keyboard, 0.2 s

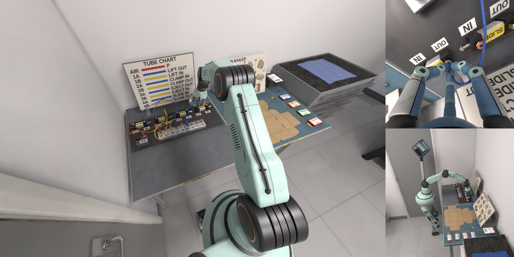R 34 632 689, -13 98 11, -76 -17 63, 5, tips 0 -9 146, 9 6 147, -9 6 147. Base. Head -20 53. Camera 709, 0 80 60, 100 0 0

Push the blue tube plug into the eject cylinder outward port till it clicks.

> f1 s1 x5 thumb 0 -27 19 index 29 16 31 middle -30 17 32
